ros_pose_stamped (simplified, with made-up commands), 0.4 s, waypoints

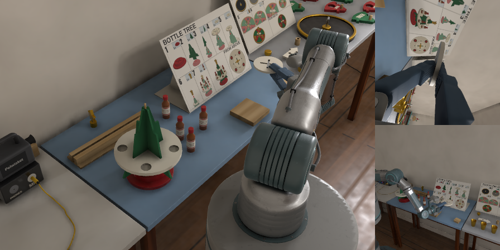R 352 -718 156, 90 -43 0, 0 1 100, 7. Base. Camera -177 644 1074, 43 -63 -65, -83 -56 0
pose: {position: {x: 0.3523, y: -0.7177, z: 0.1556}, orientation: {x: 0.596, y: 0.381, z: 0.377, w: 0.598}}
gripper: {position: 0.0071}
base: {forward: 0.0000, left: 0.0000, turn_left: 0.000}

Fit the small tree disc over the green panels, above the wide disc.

pose: {position: {x: 0.3966, y: -0.5752, z: 0.2024}, orientation: {x: 0.536, y: 0.463, z: 0.460, w: 0.535}}
gripper: {position: 0.0000}
base: {forward: 0.0000, left: 0.0001, turn_left: 0.000}
